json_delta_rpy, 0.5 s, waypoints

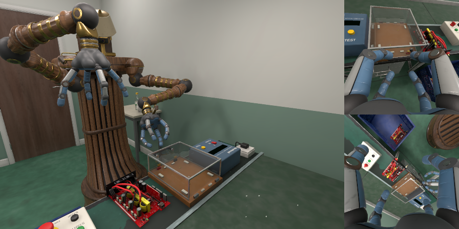R 742 -330 393, 0 0 -100, 0 100 0, 195, tips 0 -117 175, 85 0 179, 0 122 173, -70 0 179. L 729 -38 123, 76 -24 -60, 30 -69 66, 72, tips 0 46 179, 45 0 179, 0 -45 179, -45 0 179. Camera 1422 -555 500, -72 65 -26, 67 74 -2

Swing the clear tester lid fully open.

{"right": {"position": {"x": -0.1, "y": 0.1, "z": 0.9}, "thumb": {"thumb_x": 0.0, "thumb_y": -0.1, "thumb_z": -0.1}, "index": {"index_x": 0.7, "index_y": 0.0, "index_z": 0.1}, "middle": {"middle_x": 0.0, "middle_y": 0.5, "middle_z": -0.4}, "ring": {"ring_x": 0.1, "ring_y": 0.0, "ring_z": -0.1}}, "left": {"position": {"x": 24.3, "y": -6.0, "z": -22.0}, "grip": 0.25, "thumb": {"thumb_x": 0.0, "thumb_y": -13.2, "thumb_z": -1.4}, "index": {"index_x": -15.1, "index_y": 0.0, "index_z": -2.3}, "middle": {"middle_x": 0.0, "middle_y": 15.0, "middle_z": -2.3}, "ring": {"ring_x": 15.0, "ring_y": 0.0, "ring_z": -2.3}}}
